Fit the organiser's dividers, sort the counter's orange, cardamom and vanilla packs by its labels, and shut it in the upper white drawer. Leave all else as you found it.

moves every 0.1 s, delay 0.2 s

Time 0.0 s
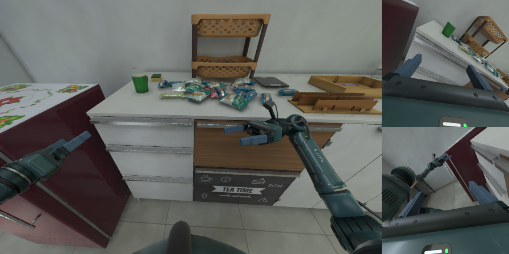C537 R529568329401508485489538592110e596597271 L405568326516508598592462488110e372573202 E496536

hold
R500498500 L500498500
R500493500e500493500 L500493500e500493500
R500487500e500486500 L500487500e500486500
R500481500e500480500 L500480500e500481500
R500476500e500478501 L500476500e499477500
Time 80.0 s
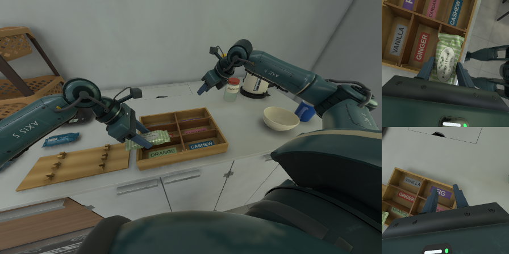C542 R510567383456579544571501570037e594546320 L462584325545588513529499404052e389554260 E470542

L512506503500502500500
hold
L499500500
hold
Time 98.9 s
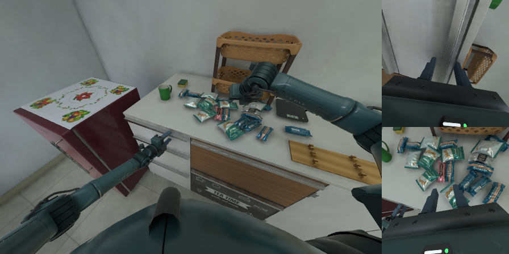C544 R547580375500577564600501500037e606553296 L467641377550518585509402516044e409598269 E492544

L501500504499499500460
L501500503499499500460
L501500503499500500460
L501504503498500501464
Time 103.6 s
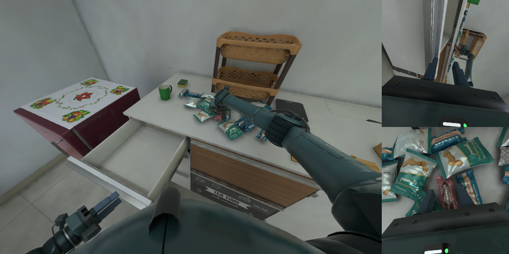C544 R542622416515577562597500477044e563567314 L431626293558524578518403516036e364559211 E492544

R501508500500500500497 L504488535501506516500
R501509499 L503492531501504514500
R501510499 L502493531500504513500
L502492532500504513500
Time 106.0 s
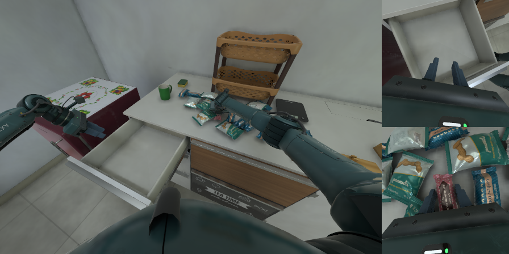C544 R542626416515577562597500477047e562568314 L397607348546586523549497413033e371562260 E492544

R500500500500500500497
hold
R500500500500500500497
hold
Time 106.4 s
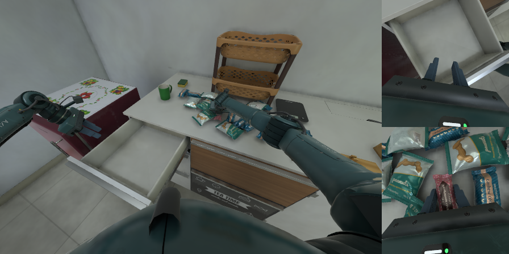C544 R542626416515577562597500477041e562568314 L394607349544588520542500409033e372561262 E492544

R500500500500500500497
hold
hold
hold
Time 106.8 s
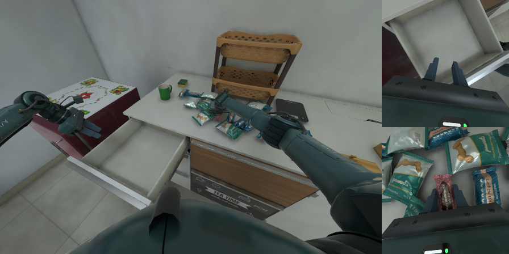C544 R542626416515577562597500477036e562568314 L394607349544588520542500409033e372561262 E492544

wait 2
R501497498
R501493497
R502489496
R502486495
R504482495
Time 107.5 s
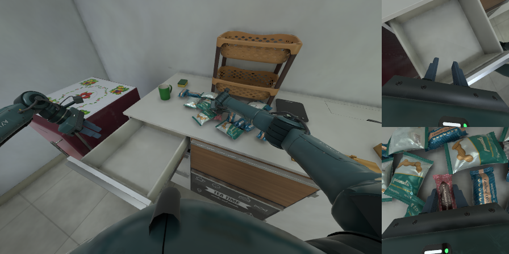C544 R542624415515577562597500477036e564568313 L394607349544588520542500409033e372561262 E492544

R504478495
R503472494
R502469493
R500471493
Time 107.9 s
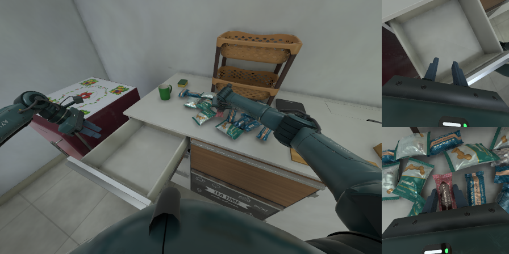C544 R544616413515577563597500477036e570566313 L394607349544588520542500409033e372561262 E492544

R499478493
R499487496
hold
hold
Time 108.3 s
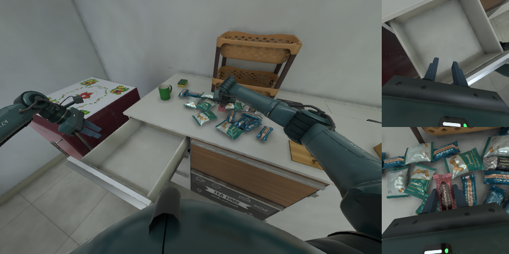C544 R544604410515577563597500477036e576562312 L394607349544588520542500409033e372561262 E492544

hold
hold
hold
R500500500 B500499496
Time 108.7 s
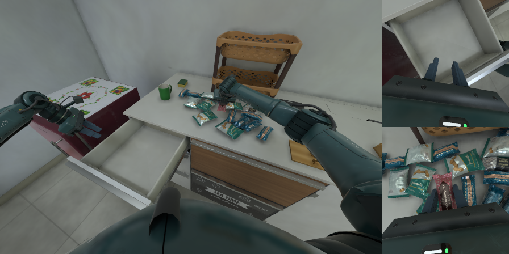C544 R544604410515577563597500477036e576562312 L394607349544588520542500409033e372561262 E492544

B499496484
B497491467
B495487451
B493483439
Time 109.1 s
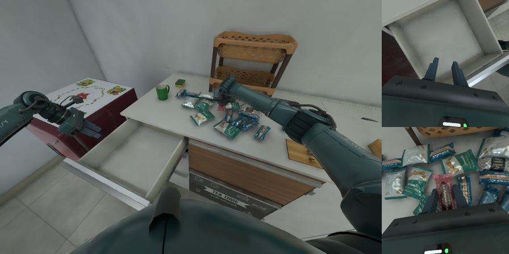C544 R544604410515577562597500477036e577562312 L394607349544587520542500409033e373561262 E492544

L501499500 B493482432
B493482432
B494483437
B495486446
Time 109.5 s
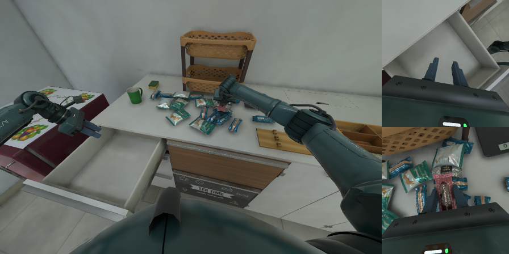C544 R544605410515577563597500477036e576562312 L394607349544588520542500409033e372561262 E492544

B496490459
B497494477
B500498490
B505499489
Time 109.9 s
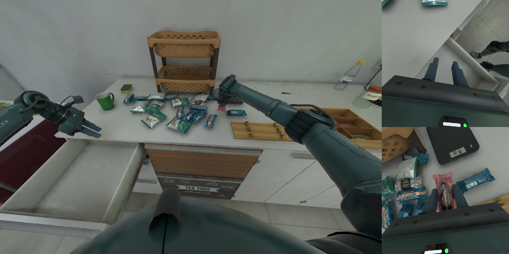C544 R544605410514577563597500477036e575562313 L394607349544588520542500409033e371561261 E492544

B511499477
B518497463
B523496450
B527495440
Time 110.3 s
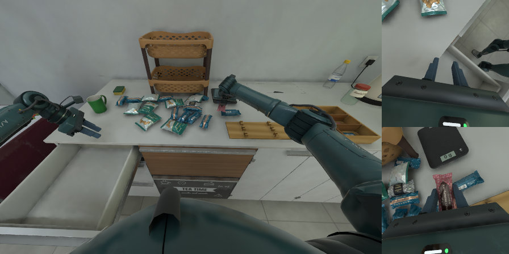C544 R544604410515577563597500477036e576562313 L394607349544587520542500409033e372561262 E492544

B531494432
B534493426
B535493423
B535493422
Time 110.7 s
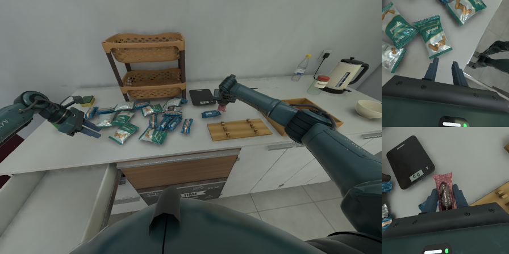C544 R544604410515577563597500477036e574562313 L394607349544587520542500409033e371561257 E492544

B534493424
B532493428
B529494435
B525495444
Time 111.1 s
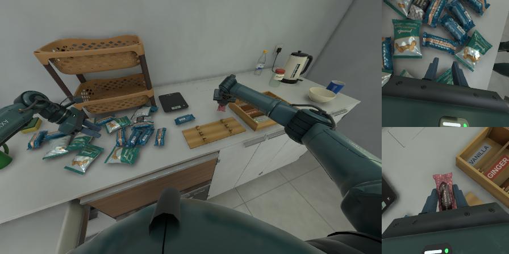C544 R544605410515577562597500477036e576562312 L394607349544588520542500409033e372561262 E492544

B520497454
B515498466
B509499480
hold
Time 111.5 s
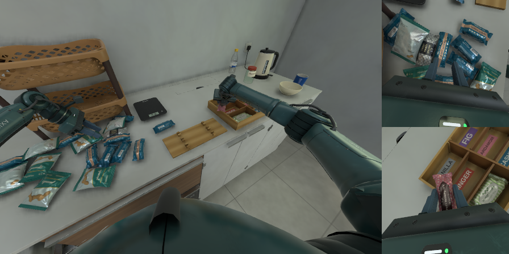C544 R544605410514577562597500477036e576562312 L394607349544588520542500409033e372561262 E492544

hold
hold
hold
hold
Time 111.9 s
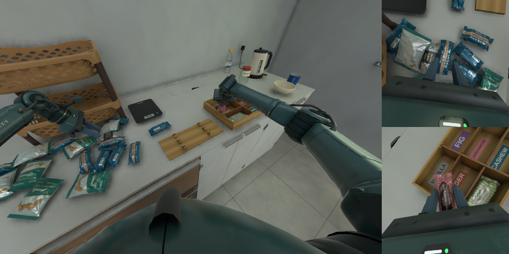C544 R544604410515577563597500477036e576562313 L394607349544588520542500409033e372561262 E492544

hold
hold
hold
L497505505
L494510512
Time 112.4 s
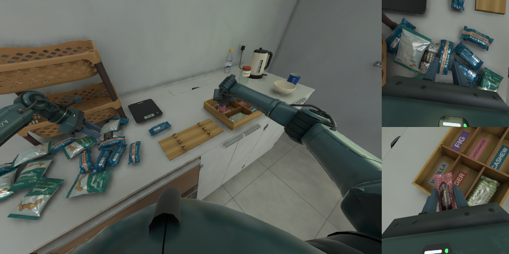C544 R544605410515577563597500477036e576562313 L394607349544588520542500409033e372561262 E492544

L491516518500501500500
L488519521
L489520520500501500500
L491520516500501500500
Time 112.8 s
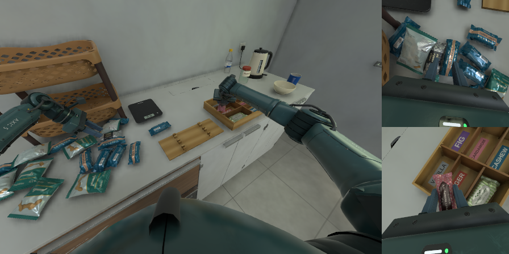C544 R544604410515577563597500477036e576562312 L391612354544587520541500409033e375562267 E492544

L495518509
L498516504
L500513500
L500510500
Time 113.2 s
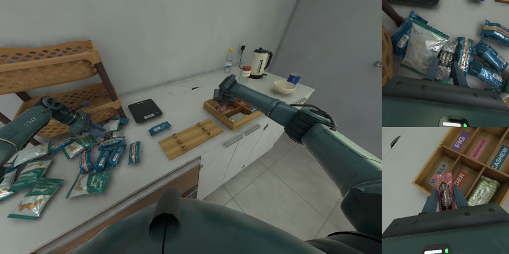C544 R544605410515577563597500477036e576562312 L388621360545587519540500408033e384564277 E492544

L500505500
L500503500500500500515
L499503502
L498503504500500500529
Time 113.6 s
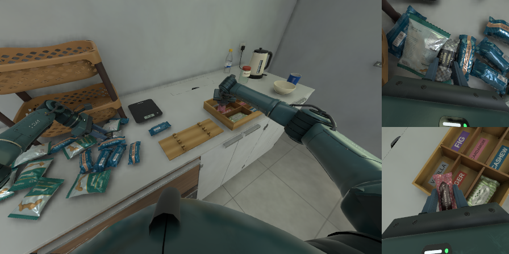C544 R544604410515577563597500477036e576562313 L388623360545587519540500408033e384565277 E492544

L498503504
hold
hold
hold
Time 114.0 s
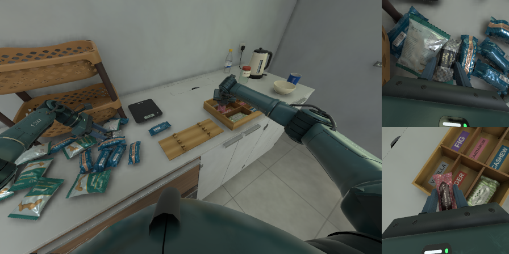C544 R544605410515577563597500477036e576562313 L388623361545587519540500408053e386564279 E492544

hold
L501501500500500501497
L501501498
L502502496500500500497
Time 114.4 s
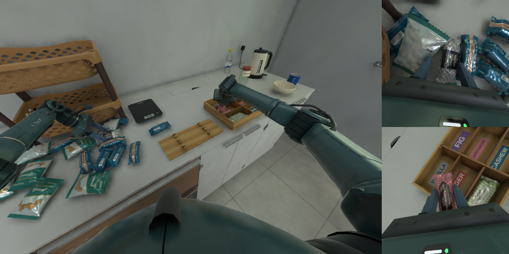C544 R544605410515577563597500477036e576562313 L388623361544587519540500408059e386564279 E492544

L501505497
L500507499500500500497
L500509500
L500511501500500500497
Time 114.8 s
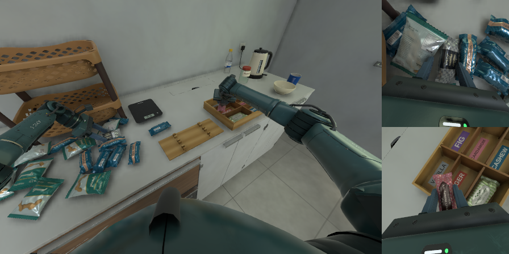C544 R544604410515577563597500477036e576562313 L388624360545587519540500408053e385565278 E492544

L499512501
L499511501500500501497
hold
L499508500501500501497
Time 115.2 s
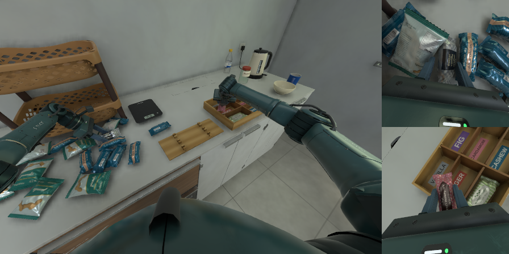C544 R544604410515577563597500477036e576562313 L388626360545587519540499408048e386565279 E492544

hold
L498505500500500501497
hold
L499504501500500501497
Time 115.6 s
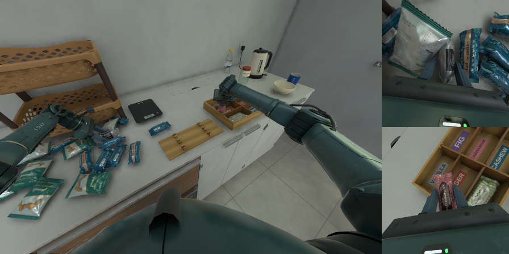C544 R544604410515577563597500477036e576562313 L388627360545587519540500408042e386566278 E492544

hold
L499503500500499500497
hold
L499503501500500500497
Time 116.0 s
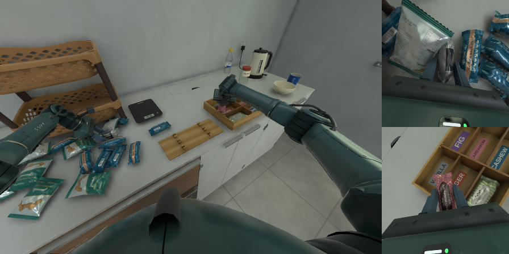C544 R544604410515577563597500477036e576562313 L388627360545587519540500408036e386566279 E492544

hold
L500502500500500501497
L500502500
L500502500500500500497
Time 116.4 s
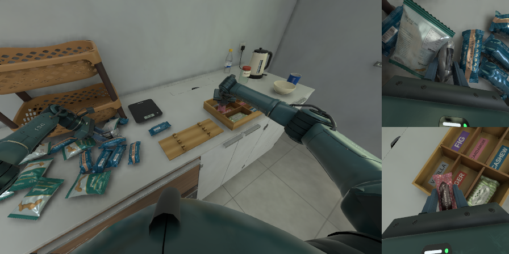C544 R544604410515577563597500477036e576562313 L388627360545587519540500408032e386566278 E492544

hold
hold
hold
hold
